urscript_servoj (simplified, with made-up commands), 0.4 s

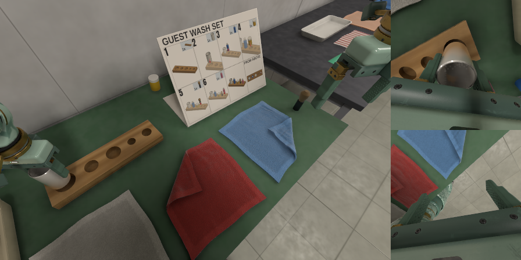R joints 116 64 -90 113 -121 126 -3, 432 -310 1081, 0 0 -100, 15 -99 0, 110. L joints 96 85 -105 126 107 -92 72, 354 381 891, -1 0 -100, -3 100 0, 54. Torso joints 302. Base. Head 0 52. Camera 156 0 1330, 62 0 -79, 0 -100 0
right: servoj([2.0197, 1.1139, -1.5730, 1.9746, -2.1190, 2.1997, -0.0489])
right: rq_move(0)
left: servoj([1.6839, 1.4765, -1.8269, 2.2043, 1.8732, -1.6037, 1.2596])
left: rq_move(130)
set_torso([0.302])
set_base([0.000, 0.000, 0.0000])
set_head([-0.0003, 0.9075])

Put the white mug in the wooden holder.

left: servoj([1.6140, 1.4478, -1.8554, 2.1751, 1.7708, -1.5001, 1.2353])
left: rq_move(145)
set_base([0.000, 0.000, -0.0001])
set_head([-0.0021, 0.9079])
